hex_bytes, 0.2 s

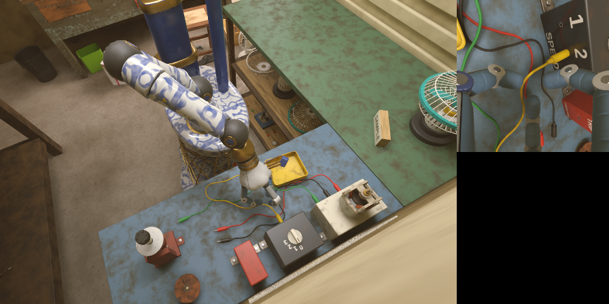R 72 711 238, 36 83 -42, -38 -28 -88, 25, tips 0 -20 133, 18 10 133, -18 10 133. Base. Camera 775, -6 86 50, 100 7 0

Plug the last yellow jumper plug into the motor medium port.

7767AD77192B77B6C0D1A800800800800800800800800800800800800
